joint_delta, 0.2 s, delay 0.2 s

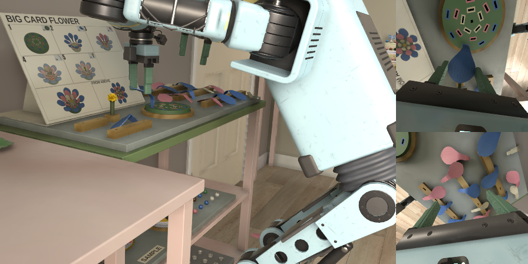R joints 137 45 -92 113 94 -92 0, 496 -199 969, 17 -2 -99, 91 -38 16, 110. L joints 132 37 -98 110 -82 86 -39, 473 141 900, 0 0 -100, -93 38 0, 62. Torso joints 344. Base. Camera -219 1121 1085, 44 -86 -25, -88 -47 5

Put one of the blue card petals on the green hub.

L498498499500497500498497 B500500500
